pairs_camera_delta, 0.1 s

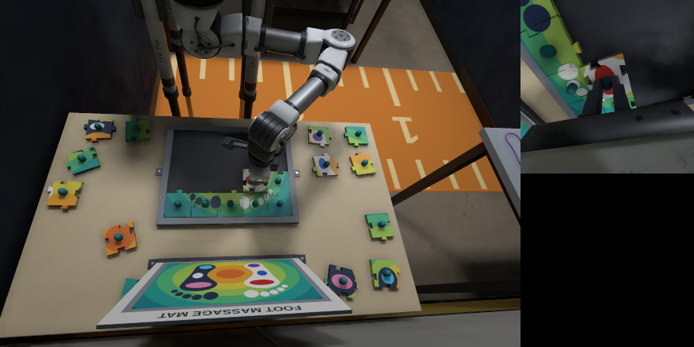R -12 11 731, -12 43 89, 6 -90 44, 17. Base. Camera 711, 12 -43 -89

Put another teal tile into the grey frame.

position x=-1 y=+3 z=+5 grip=-17 | base forward=+0 left=+0 turn_left=+0.0
